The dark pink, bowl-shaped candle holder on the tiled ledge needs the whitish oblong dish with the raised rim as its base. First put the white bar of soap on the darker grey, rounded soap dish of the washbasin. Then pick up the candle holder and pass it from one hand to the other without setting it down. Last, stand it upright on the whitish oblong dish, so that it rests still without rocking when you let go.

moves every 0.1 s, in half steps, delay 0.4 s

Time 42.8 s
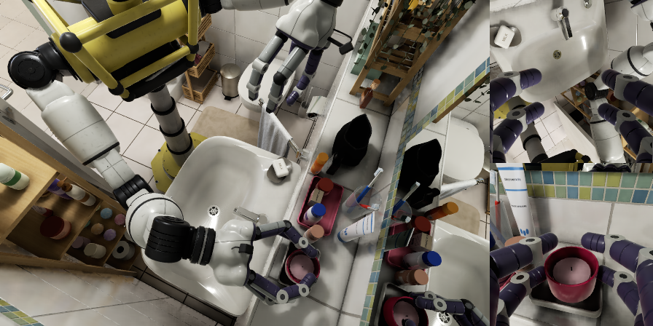C565 R542675263596526486485500401033t529469731i529527730m471551734r471449734e401739329 L524640368465585460444447436088t530557734i529443735m471443735r471557735e585633495

hold
hold
R500498500
hold
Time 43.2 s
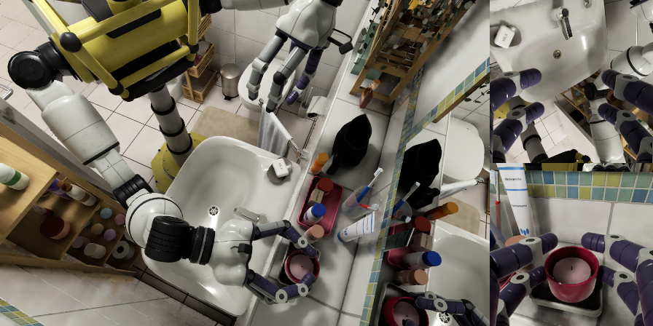C565 R542675263596526486485500401033t529469731i529527730m471551734r471450734e401739329 L524640368465585460444447436088t530557734i529443735m471443735r471557735e585633495

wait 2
R500496500t500498501i500502501m500480496r500519497
Rt500489502i500513503m500490498r500509498
Rt500478503i500525504m500502500r500498500
Rt500477503i500528504m500507500r500493500
Ri500520502m500507500r500493500
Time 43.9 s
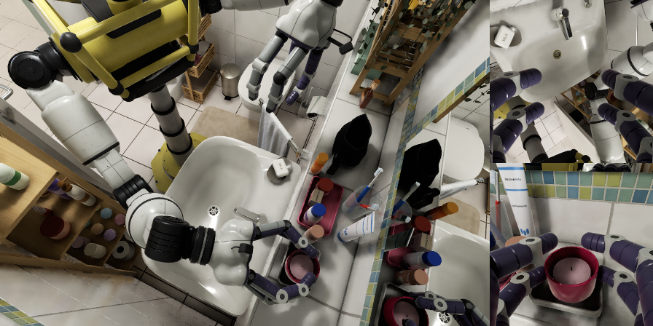C565 R542675263595526486485500401033t529469731i529527730m471551734r471450734e401739329 L524640368465585460444447436088t530557734i529443735m471443735r471557735e585633495

Rm500506500r500494500
Rt500498500m500502500r500498500
hold
R498500500
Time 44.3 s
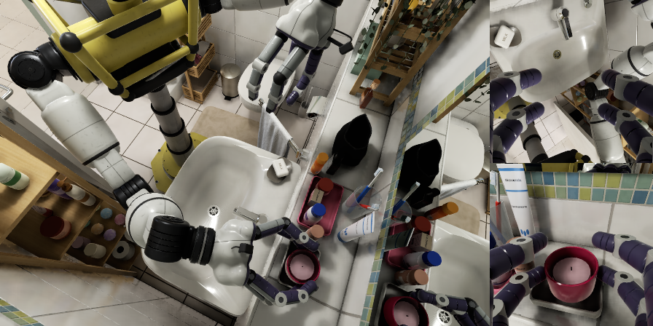C565 R542675263596526486485500401073t529449734i529548734m471553735r471447734e401739329 L524640368465585460444447436088t530557734i529443735m471443735r471557735e585633495

R492498503
R480494504
R466488507500502500500
R455478510500504500500
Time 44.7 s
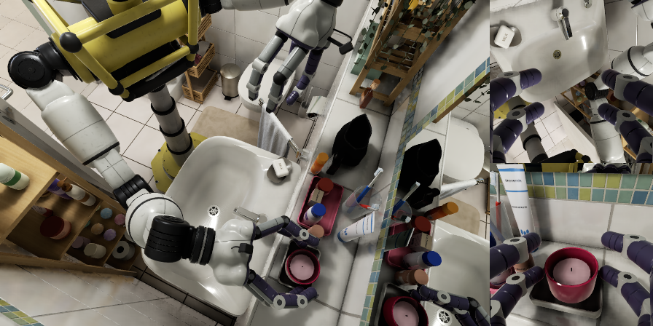C565 R542675263596526486485500401089t529443735i529558735m471558734r471442734e401739329 L524640368465585460444447436088t530557734i529443735m471443735r471557735e585633495

R449468514500508500500
R445460519502510500500
R444456523502512502500
R444454521500512502500
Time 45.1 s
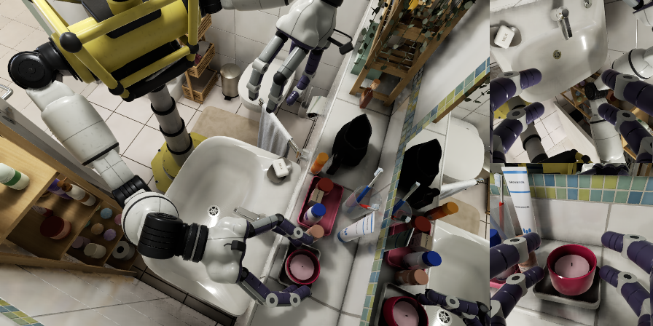C565 R537673264595526485484500401089t529443735i529558735m471558734r471442734e399740329 L524640368465585460444447437088t530557734i529443735m471443735r471557735e585633495

R445454519500512502500
R455462516500510502500
R467472513500506500500
R483486507500504500500
